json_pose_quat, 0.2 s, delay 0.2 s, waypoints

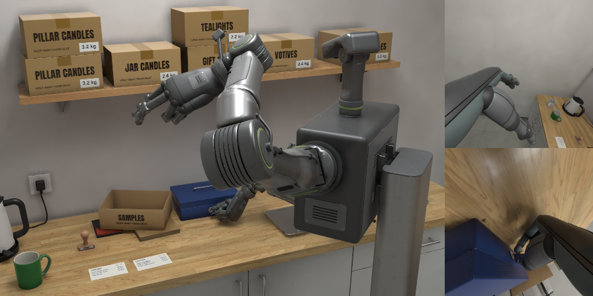R 689 -325 36, 97 4 -25, -23 57 -79, 0, tips 12 46 146, 21 60 145, 8 52 85, -11 48 75, -25 46 68. L 364 430 696, 66 -18 -73, -34 -94 -8, 114, tips 18 13 147, 28 -124 148, 8 -124 149, -12 -48 79, -26 -46 71. Camera -350 1379 1029, 48 -81 -34, -86 -50 -1
{"right": {"position": [0.689, -0.325, 0.036], "rotation": [0.549, -0.379, 0.695, -0.268], "gripper": 0.000, "thumb": [0.012, 0.046, 0.146], "index": [0.021, 0.060, 0.145], "middle": [0.008, 0.052, 0.085], "ring": [-0.011, 0.048, 0.075], "little": [-0.025, 0.046, 0.068]}, "left": {"position": [0.364, 0.430, 0.696], "rotation": [0.030, 0.912, -0.177, 0.368], "gripper": 0.114, "thumb": [0.018, 0.013, 0.147], "index": [0.028, -0.124, 0.148], "middle": [0.008, -0.124, 0.149], "ring": [-0.012, -0.048, 0.079], "little": [-0.026, -0.046, 0.071]}}

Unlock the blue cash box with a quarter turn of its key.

{"right": {"position": [0.688, -0.324, 0.030], "rotation": [0.551, -0.364, 0.702, -0.268], "thumb": [0.022, 0.076, 0.133], "index": [0.024, 0.043, 0.136], "middle": [0.008, 0.052, 0.078], "ring": [-0.011, 0.048, 0.070], "little": [-0.025, 0.047, 0.063]}, "left": {"middle": [0.007, -0.124, 0.149], "ring": [-0.012, -0.047, 0.079], "little": [-0.025, -0.046, 0.071]}}
